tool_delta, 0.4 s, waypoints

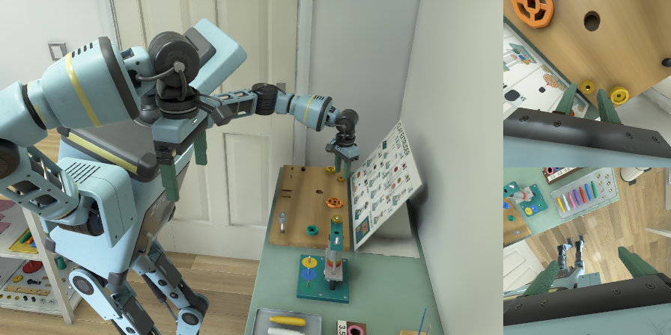R -122 395 631, 0 100 0, -30 0 -95, 110. L 317 840 1340, 0 100 0, -46 0 89, 39. Base. Camera 904, -1 52 86, 100 2 0

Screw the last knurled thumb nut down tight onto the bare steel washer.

R500501500 L499501528500500499500 B500500500
